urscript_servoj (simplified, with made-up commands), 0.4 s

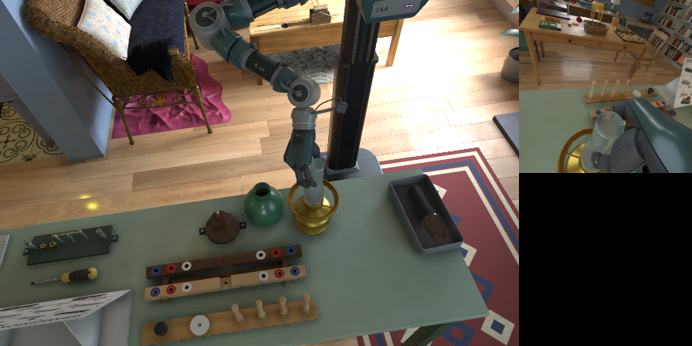R joints 37 77 -60 125 28 -60 104, 485 -282 241, 20 29 -94, 82 -58 -1, 32, tips 15 21 124, 24 68 125, 6 68 125, -10 43 56, -22 42 51. Torso joints 820. Base. Camera 1057 -425 1067, -59 0 -81, 10 99 -8
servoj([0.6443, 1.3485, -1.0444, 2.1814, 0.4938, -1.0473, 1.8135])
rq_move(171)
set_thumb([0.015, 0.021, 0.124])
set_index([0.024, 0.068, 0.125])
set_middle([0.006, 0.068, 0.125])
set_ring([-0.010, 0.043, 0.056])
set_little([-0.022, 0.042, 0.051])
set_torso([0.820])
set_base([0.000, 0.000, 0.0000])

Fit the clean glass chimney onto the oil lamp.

servoj([0.6234, 1.3777, -1.0431, 2.1837, 0.4810, -0.9908, 1.8447])
rq_move(211)
set_thumb([0.017, 0.039, 0.120])
set_index([0.023, 0.059, 0.124])
set_middle([0.006, 0.060, 0.122])
set_little([-0.021, 0.041, 0.052])
set_base([0.000, 0.000, 0.0002])
